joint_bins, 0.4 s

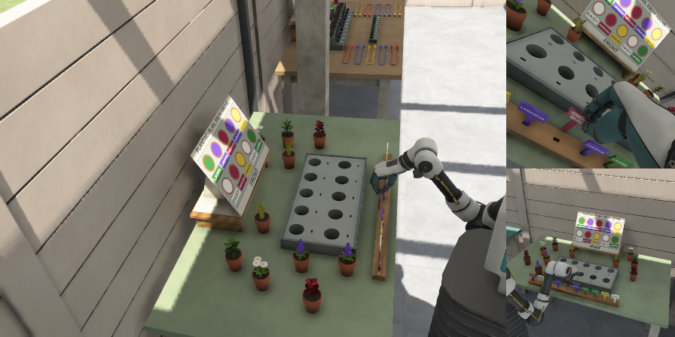R joints 15 15 129 28 -95 -3, 469 -223 66, 13 6 -99, 93 34 15, 0, tips 15 39 124, 23 53 125, 6 53 125, -10 42 56, -22 42 51. Torso joints 342. Base. Camera 49 994 1161, 50 -61 -61, -81 -57 -9

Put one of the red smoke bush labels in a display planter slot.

172 99 74 105 134 103 0 128 128 128 128 128 128 128 128 127 127 129 128 128 128 128 128 128 128 128
